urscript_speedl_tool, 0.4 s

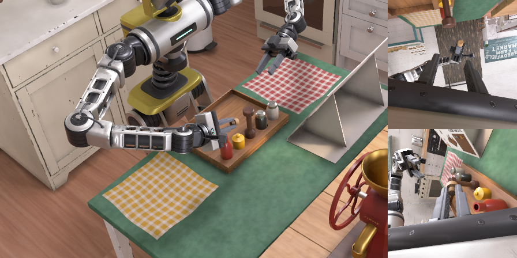R -25 1120 1258, 65 37 67, 14 80 -58, 12. L 102 1085 1463, -57 34 -75, 65 -37 -66, 46. Base. Camera 1320, -8 67 74, 99 12 0

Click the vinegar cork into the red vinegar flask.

speedl(in_tool([0.002, -0.151, 0.136, 0.58, 0.34, 0.00]), a=5) # right
rq_move(239) # right
speedl(in_tool([-0.049, 0.030, 0.120, -0.08, -0.65, 0.24]), a=5) # left
rq_move(149) # left
set_base([0.000, 0.000, 0.000])
